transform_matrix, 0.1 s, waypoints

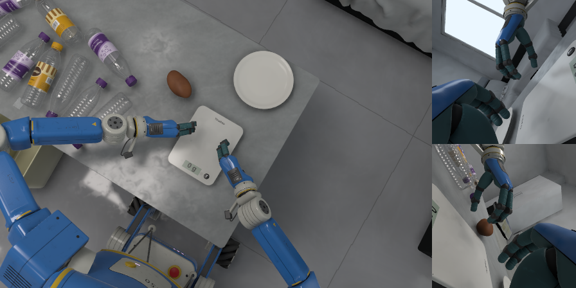R 539 -37 68, 53 26 -81, 35 80 49, 48, tips 15 16 124, 21 78 125, 4 78 125. L 545 131 68, 51 -29 -81, -31 82 -49, 48, tips 15 -15 124, 21 -78 125, 4 -78 125. Camera 357 -86 1356, 15 8 -99, 48 -88 0
right matrix: -0.774 0.351 0.526 0.539 0.540 0.799 0.262 -0.037 -0.329 0.488 -0.809 0.068; gripper: 0.048; thumb: 0.015 0.016 0.124; index: 0.021 0.078 0.125; middle: 0.004 0.078 0.125
left matrix: -0.806 -0.305 0.507 0.545 -0.494 0.818 -0.295 0.131 -0.324 -0.488 -0.810 0.068; gripper: 0.048; thumb: 0.015 -0.015 0.124; index: 0.021 -0.078 0.125; middle: 0.004 -0.078 0.125

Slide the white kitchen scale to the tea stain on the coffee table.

right matrix: -0.775 0.362 0.518 0.539 0.548 0.794 0.264 -0.037 -0.316 0.489 -0.813 0.060; thumb: 0.015 0.015 0.124; index: 0.021 0.078 0.126; middle: 0.004 0.079 0.125
left matrix: -0.807 -0.313 0.501 0.545 -0.500 0.813 -0.298 0.131 -0.314 -0.491 -0.812 0.058; index: 0.021 -0.078 0.126
